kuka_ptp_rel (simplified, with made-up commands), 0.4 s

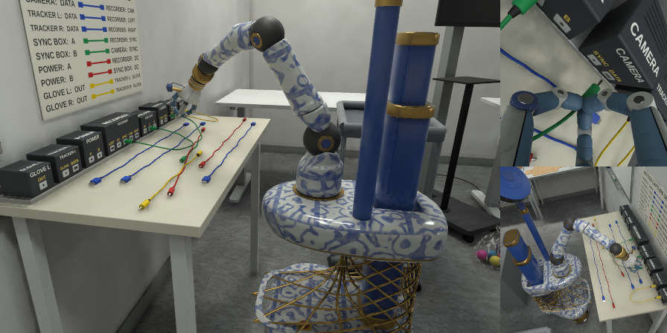R joints -13 26 -50 97 50 37 13, 611 -231 856, 58 -15 -80, 17 -94 30, 1, tips 0 -9 133, 5 3 130, -8 6 133. Torso joints 301. Base. Camera 74 1070 1156, 18 -92 -35, -98 -19 1

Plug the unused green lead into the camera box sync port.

PTP_REL {A1 8.16, A2 -4.90, A3 8.68, A4 7.93, A5 10.91, A6 -2.07, A7 -22.89}
GRIP(0.0)
SET_thumb({thumb_x 0.0, thumb_y 1.1, thumb_z -1.0})
SET_index({index_x -2.2, index_y -1.9, index_z -0.9})
SET_middle({middle_x 2.0, middle_y -1.0, middle_z -1.0})
